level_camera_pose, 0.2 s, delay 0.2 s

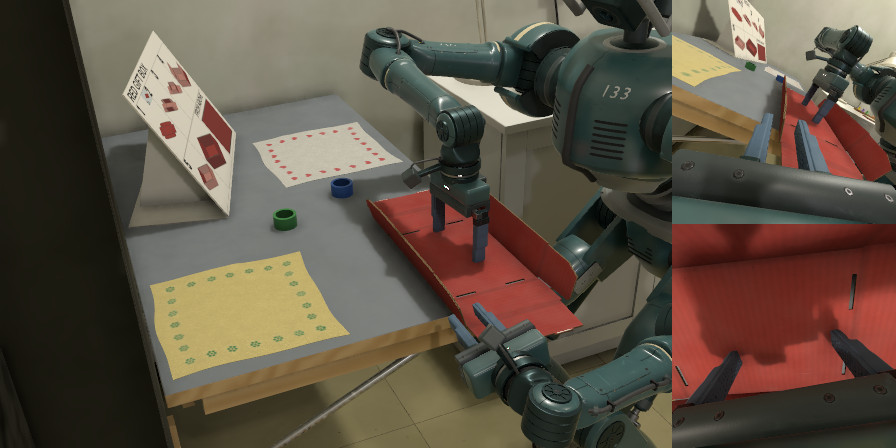R 165 693 1161, -1 100 0, -45 0 89, 110. L 142 662 890, -33 -1 94, 92 -25 32, 28. Base. Camera 1488, -3 49 87, 100 7 0
R541673540499600500455500589110 L535666472467499594592475532028 B500500500

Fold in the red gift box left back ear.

R541675541499600501455499589110 L534666472464505593588469536025
